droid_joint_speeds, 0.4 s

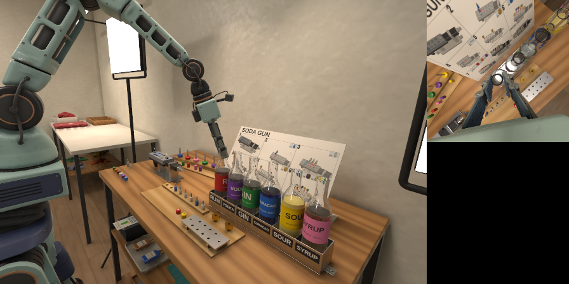R joints 3 25 -22 109 15 28 -5, 542 -215 215, 31 -17 -94, -49 -87 0, 27. Torso joints 447. Base. Camera 63 -734 422, 63 74 -24, 77 -64 1

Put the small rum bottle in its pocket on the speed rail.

[0.01, 0.02, 0.01, 0.01, 0.01, -0.02, -0.01, 1.00, 0.000, 0.000, 0.000, 0.000]
